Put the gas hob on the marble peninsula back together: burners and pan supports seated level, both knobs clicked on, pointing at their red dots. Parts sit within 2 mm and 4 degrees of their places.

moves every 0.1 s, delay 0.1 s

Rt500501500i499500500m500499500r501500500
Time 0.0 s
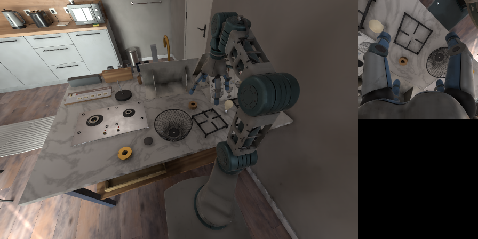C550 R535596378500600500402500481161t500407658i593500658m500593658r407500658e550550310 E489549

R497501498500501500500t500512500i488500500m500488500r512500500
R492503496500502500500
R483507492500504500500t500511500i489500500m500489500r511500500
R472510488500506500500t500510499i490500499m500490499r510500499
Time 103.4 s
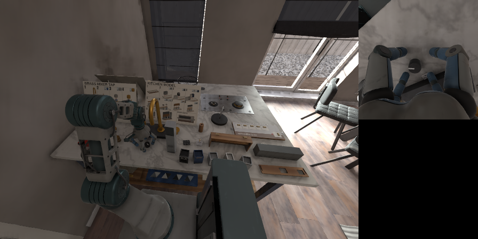C544 R441672372500600500486500599079t500451658i549500657m500549657r451500657e437559318 E417543

hold
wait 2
Rt500507499i495500500m500495500r506500500
Rt500513499i489500500m500488500r512500500
Rt500513499
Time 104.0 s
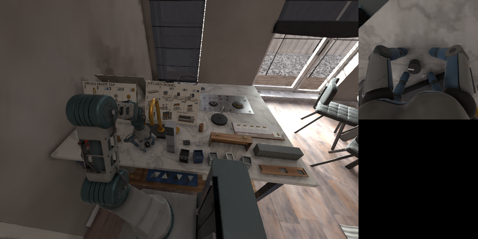C544 R441672372500600500486500599074t500454658i547500657m500547657r453500657e437559318 E417543

Rt500512500i489500500m500488500r512500500
Rt500511500i489500500m500489500r512500500
Rt500511500i489500500m500489500r512500500
Rt500512500i489500500m500489500r512500500
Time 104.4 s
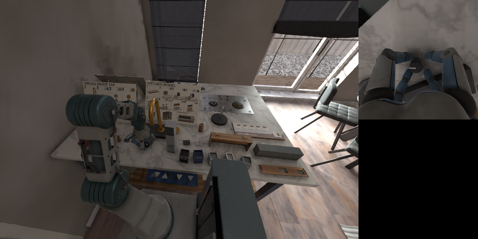C544 R441672372500600500486500599041t500472657i532500657m500531657r469500657e437559318 E417543

Rt500512500i489500500m500488500r512500500
Ri489500500m500488500r512500500
Rt500498499i489500500m500501499r499500499
Rt500510495i489500495m500486493r514500493
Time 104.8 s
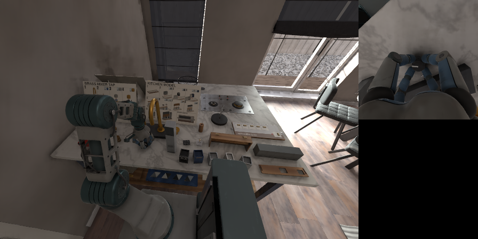C544 R441671372500600500486500599030t500477659i524500658m500526660r475500660e437559318 E417543

Rt500519490i478500487m500473485r527500485
Rt500525486i469500478m500464478r538500477
Rt500524487i469500480r536500478
R500501500t500523487i470500481
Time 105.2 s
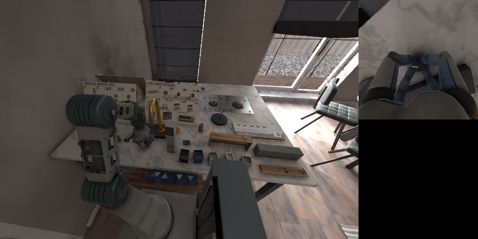C544 R441671372500600500486500599028t500479657i522500657m500526658r475500658e437559318 E417543

Rt500522488
hold
R499501500
R495498501
R491493502
R493483502t500520490i474500484m499468482r532500481
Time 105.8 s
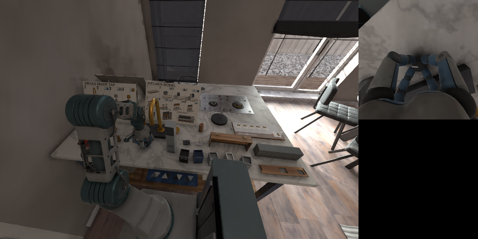C544 R439671372500600500486500599028t500479657i522500657m500526658r475500658e436558317 E417543

R496472501t500516493i480500489m499474487r526500486
R498461500500501500500t500517492i478500487m499472485r528500485
R498454498499502500500t500519490i474500485m499469483r531500482
R494459491499507500500t500522488i471500482m499466480r534500479
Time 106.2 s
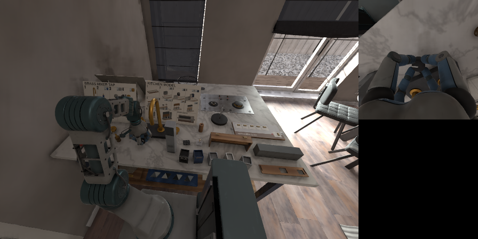C544 R438660373500600500487500599028t500479657i523500657m500526658r475500658e436556311 E417543

R489468484500513500500i470500481m499465479r535500478
R482481475500519500500m499465479
R477492467499525500500m499465479
R475498464499528500500m498465479
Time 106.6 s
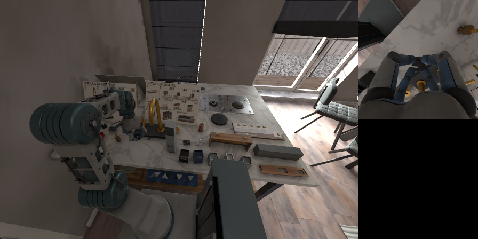C544 R432645364500600501510499600028t500479657i522500657m500526658r475500658e433553295 E417543

R474499464499528500500m498465479
R474500464500528500500m498465479
R474500464500529500500m498465479
R474500463500529500500m498465479
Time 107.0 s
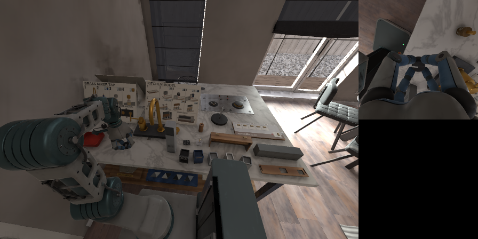C544 R422645350500600500546500589028t500479657i522500657m500526658r475500658e431552284 E417543

R474500463499528500500m498465479
R474500464499528501500m498465479
R474500465500528501500m498465479
R476500466500527500500m498465479r536501478
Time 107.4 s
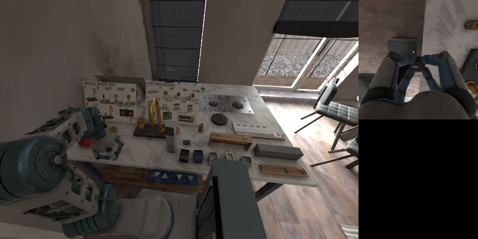C544 R409645332500600500582500557028t500479657i522500657m500526658r475500658e432552268 E417543

R478499468500525500500i470501482m498465479r536501478
R482500474499521500500i470501482m498465479r536501478
R486500480499516501500i470501482m498465479r536501478
R490500487500510501500i470501482m497465479r536501478
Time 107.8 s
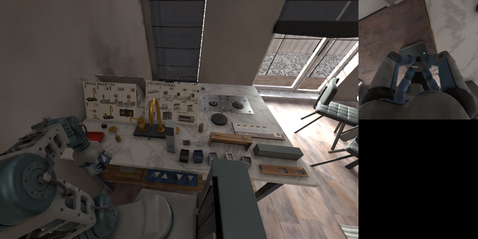C544 R400645320500600500597500526028t500479657i522500657m500526658r475500658e434552262 E417543

R494500492500506500500i470501482m497465479r536501478
R497500496t499519490i473501484m497468481r533501480
Rt499515493i479501488m497474486r527501485
Rt499515493i479501488m497474486r527501485
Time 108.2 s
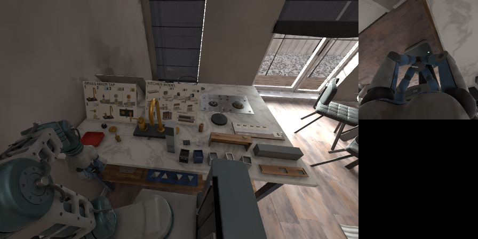C544 R398645317500600500598500518028t500479657i522500657m500526658r475500658e434552260 E417543

Rt499515493i479501488m497474486r527501485
Rt499515493i479501488m497474486r527501485
Rt499515493i479501488m497474486r527501485 B497500500
Rt499515493i479501489m497474486r527501485 B492500500
Rt499515493i479501489m497474486r527501485 B486500500
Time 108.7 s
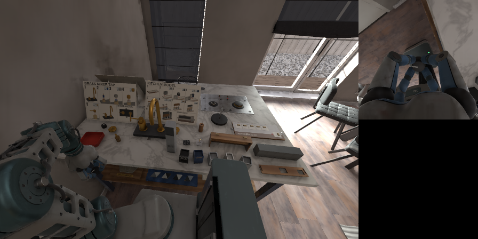C544 R398645316500600500598500518028t500479657i523500656m500526658r475500658e434552260 E417543

Rt499515493i479501489m497473486r527501485 B480500500
Rt499515493i479501489m496473486r527501485 B474500500
Rt499515493i479501489m496473486r527501485 B468500500
Rt499515493i479501489m496473486r527501485 B462500500
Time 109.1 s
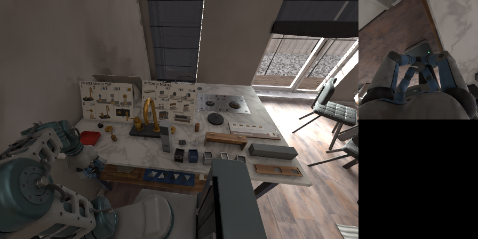C544 R398645316500600500598500518028t500479657i523500656m500526658r475500658e436552260 E417543

Rt499515493i479501489m496473486r527501485 B457500500
Rt499515493i479501489m496473486r527501485 B453500500
Rt499515493i479501489m496473486r528501485 B449500500
Rt499515493i480501489m496473486r528501485 B445500500
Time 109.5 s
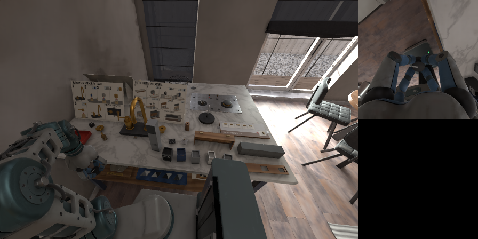C544 R398645316500600500598500518028t500479657i523500656m500526658r475500658e434552261 E417543

Rt499515493i480501489m496473486r528501485 B441500500
Rt499515493i480501489m496473486r528501485 B438500500
Rt499515493i480501489m496473485r528501484 B435500500
Rt499515493i480501489m496473485r528501484 B433500500
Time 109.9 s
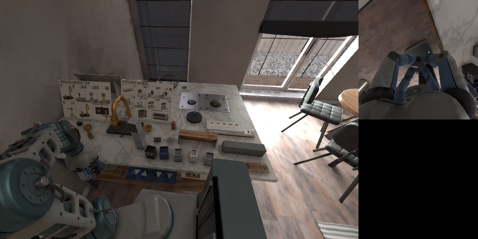C544 R398645316500600500598500518028t500479657i523500656m500526658r475500658e434552260 E417543

Rt499515493i480501489m496473485r528501484 B431500500
Rt499515493i480501489m496473486r528501484 B430500500
Rt499515493i480501489m496473486r528501484 B429500500
Rt499515493i480501489m496473486r528501484 B429500500
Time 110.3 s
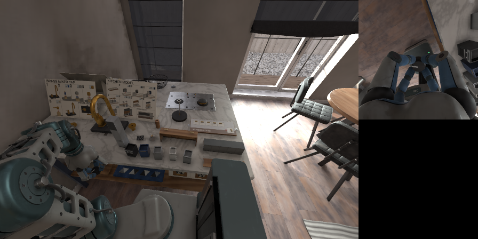C544 R398645316500600500598500518028t500479657i523500656m500526658r476500658e438552260 E417543

Rt499515493i480501489m496473485r528501484 B430500500
R500500500500501500500t499515493i480501489m496473485r528501484 B430500500
Rt499515493i480501489m496473485r528501484 B431500500
Rt499515493i480501489m496473485r528501484 B433500501
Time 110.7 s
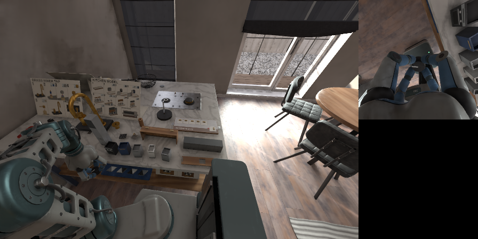C544 R398645316500600500598500518028t500479657i523500656m500526657r476500658e438552260 E417543

Rt499515493i480501489m496473485r528501484 B436500501
Rt499515493i480501489m496473485r528501484 B439500500
Rt499515494i480501490m496473486r528501484 B442500500
Rt499515494i480501490m496473486r528501484 B445500500
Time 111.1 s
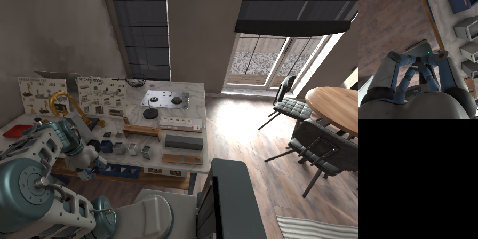C544 R398645316500600500598500517028t500479657i523500656m500526657r476500658e434552260 E417543

Rt499515494i480501490m496473486r528501484 B449500500
Rt499515493i480501490m496473486r528501484 B454500500
Rt499515493i480501490m496473486r528501484 B459500500
Rt499515493i480501490m496473486r528501484 B464500500
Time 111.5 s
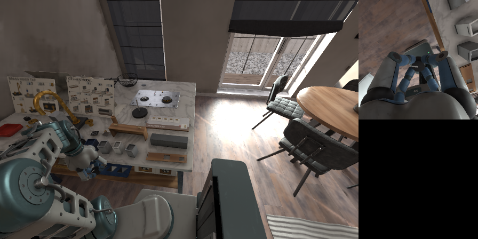C544 R398645316500600500598500517028t500478658i523500657m500525657r476500658e434552260 E417543

Rt499515493i480501490m496473486r528501484 B469500500
Rt499515493i480501490m496473486r528501484 B474500500
Rt499515493i480501490m496473486r528501484 B480500500
Rt499515493i480501490m496473486r529501484 B487500500
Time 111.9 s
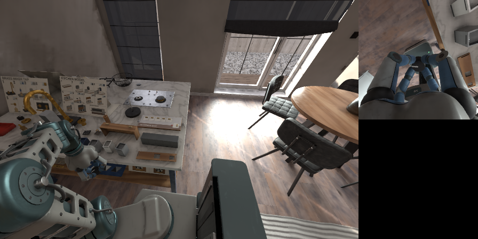C544 R398645316500600500598500517028t500478658i523500657m500525657r476500658e434552260 E417543

Rt499515493i480501490m496473486r529501484 B493500500
Rt499515493i480501490m496473486r529501484
Rt499515493i480501490m495473486r529501484
Rt499515493i480501490m495473486r529501484
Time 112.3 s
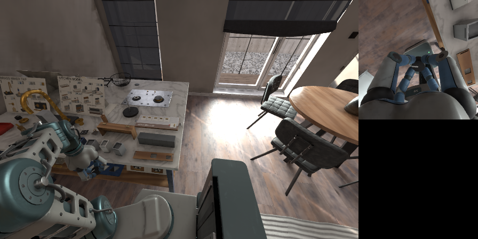C544 R398645316500600500598500517028t500478658i523500657m500525657r476500658e434552260 E417543

Rt499515493i480501490m495473486r529501484
Rt499515493i480501490m495473486r529501484
Rt499515493i480501490m495473486r529501484
Rt499515493i480501490m495473486r529501484
Rt499515493i480501490m495473486r529501484
Rt499515493i480501490m495473486r529501484
Rt499515493i480501490m495473486r529501484
Rt499515493i480501490m495473486r529501484
Rt499515493i481501490m495473486r529501484 B499500503
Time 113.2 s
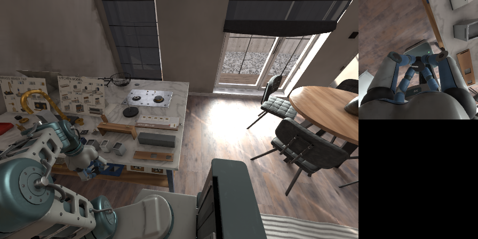C544 R398645316500600500598500517028t500478658i523500657m500525657r476500658e434552260 E417543

Rt499515493i481501490m495473486r529501484 B496500508
Rt499515493i481501490m495473486r529501484 B493500515
Rt499515493i481501490m495473486r529501484 B491500522
Rt499515493i481501490m495473486r529501484 B488500529
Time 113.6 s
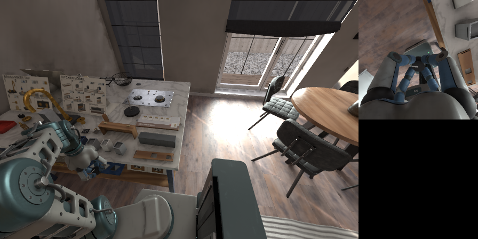C544 R398645316500600500598500517028t500478658i523500657m500525657r476500658e434552260 E417543

Rt499515493i481501490m495473486r529501484 B485499536
Rt499515493i481501490m495473486r529501483 B483499542
R500500499t499515493i481501490m495473486r529501483 B480499546
Rt499515493i481501490m495473486r529501483 B478499550
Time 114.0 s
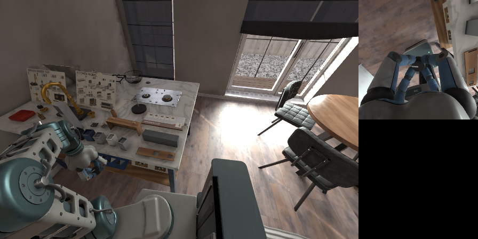C544 R398645316500600500598500517028t500478658i523500657m500525657r476500658e434552261 E417543

Rt499515493i481501490m495473486r529501483 B476499556
Rt499515493i481501490m495473486r529501483 B473498561
Rt499515493i481501490m495473486r529501483 B471498566
Rt499515493i481501490m495473486r529501483 B470498568
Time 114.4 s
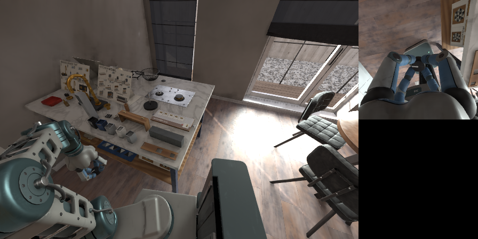C544 R398645316500600500598500517028t500478658i523500657m500525657r476500658e436552259 E417543

R500499500t499515493i481501490m495473486r529501483 B469498571
Rt499515493i481501490m495473486r529501483 B468498575
Rt499515493i481501490m495473486r529501483 B467497578
R500500500t499515493i481501490m495473486r529501483 B466497579
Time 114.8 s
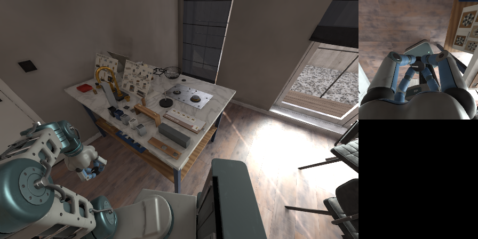C544 R398645316500600500598500517028t500478658i523500657m500525657r476500658e434552260 E417543

Rt499515493i481501490m495473486r529501483 B465497579
Rt499515493i481501490m495473486r529501483 B464497579
Rt499515493i481501490m495473486r529501483 B465497581
Rt499515493i481501490m495473486r529501483 B465497580
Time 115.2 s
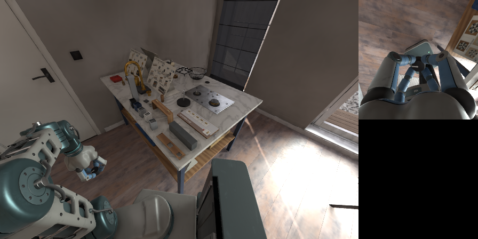C544 R398645316500600500598500517028t500478658i523500657m500525657r476500658e436552258 E417543

Rt499515493i481501490m495473486r529501483 B465497579
Rt499515493i481501490m495473486r529501483 B466497577
Rt499515493i481501490m495473486r529501483 B467497576
Rt499515493i481501490m495473486r529501483 B469497573
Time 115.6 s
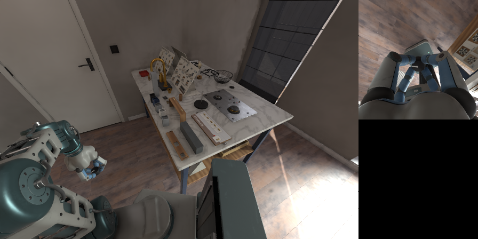C544 R398645316500600500598500518028t500478658i523500657m500525657r476500658e436552259 E417543

Rt499515493i481501490m495473486r529501483 B470497569
Rt499515493i481501490m495473486r529501483 B471498565
Rt499515493i481501490m495473486r530501483 B473498561
Rt499515493i481501490m495473486r530501483 B475498558
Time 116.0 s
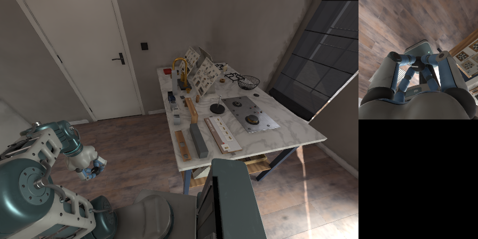C544 R398645316500600500598500517028t500478658i523500657m500525657r476500658e434552260 E417543

Rt499515493i481501490m495473486r530501483 B477498553
Rt499515493i481501490m495473486r530501483 B479498547
R500500501t499515493i481501490m495473486r530501483 B481498542
Rt499515493i481501490m495473486r530501483 B484499537
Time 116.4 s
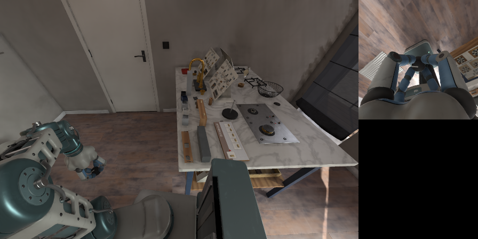C544 R398645316500600500598500517028t500478658i523500657m500525657r476500658e434552260 E417543

Rt499515493i481501491m494473486r530501483 B487499531
Rt499515493i481501491m494473486r530501483 B490499525
Rt499515493i481501491m494473486r530501483 B492499519
R500500501t499515493i481501490m494473486r530501483 B495499513
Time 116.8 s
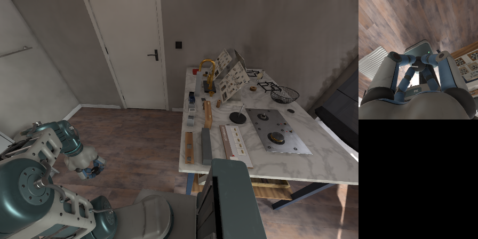C544 R398645316500600500598500517028t500478658i523500657m500525657r476500658e434552260 E417543

Rt499515493i481501490m494473486r530501483 B498499507
Rt499515493i481501490m494473486r530501483
Rt499515493i481501490m494473486r530501483
Rt499515493i481501490m494473486r530501483
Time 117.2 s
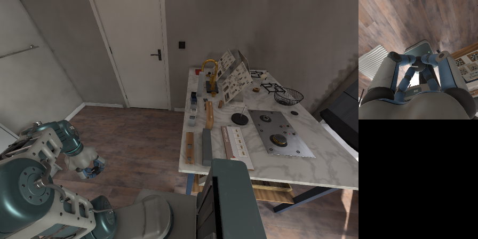C544 R398645316500600500598500517028t500478658i523500657m500525657r476500658e434552260 E417543

Rt499515493i481501490m494473486r530501483
Rt499515493i481501490m494473486r530501483
Rt499515493i481501490m494473486r530501483
Rt499515493i481501490m494473486r530501483
